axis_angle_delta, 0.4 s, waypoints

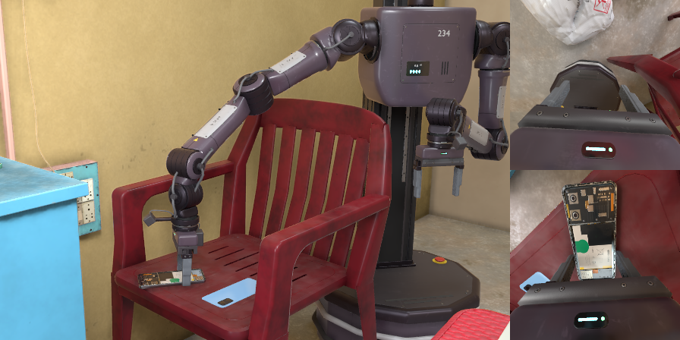R 289 -692 433, 1 -5 -100, -100 -9 0, 75. L 306 -39 624, 0 0 -100, 0 -100 0, 95. Camera 1723 -757 1056, -96 16 -24, 17 99 0

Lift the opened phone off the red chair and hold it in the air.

right position: 1.0 2.2 5.5; rotation: 0.41 -0.28 0.87 5.1; gripper: 6.7
left position: 2.2 -0.4 0.1; rotation: -0.48 -0.83 0.28 19.4
